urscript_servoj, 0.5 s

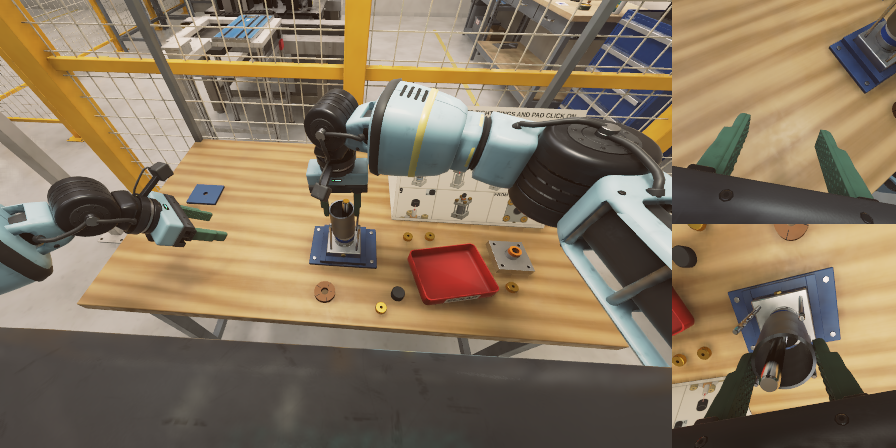R joints 104 4 -93 75 -92 91 -109, 498 13 147, 0 -9 -100, 2 100 -9, 55. L joints 53 75 -49 120 -102 47 -6, 456 295 125, 45 -45 -77, -71 -71 0, 64. Torso joints 483. Base. Camera 133 5 559, 62 3 -78, 6 -100 0
servoj([1.8159, 0.0783, -1.6232, 1.3009, -1.6111, 1.5912, -1.9007]) # right
rq_move(127) # right
servoj([0.9168, 1.3127, -0.8525, 2.1007, -1.7794, 0.8214, -0.0982]) # left
rq_move(106) # left
set_torso([0.483])
set_base([0.000, 0.000, 0.0000])

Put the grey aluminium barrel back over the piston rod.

servoj([1.7947, 0.1936, -1.6065, 1.4072, -1.5960, 1.4845, -1.9103]) # right
rq_move(151) # right
servoj([0.9212, 1.3156, -0.8489, 2.1062, -1.7787, 0.8234, -0.0948]) # left
set_torso([0.482])
set_base([0.000, 0.000, -0.0001])
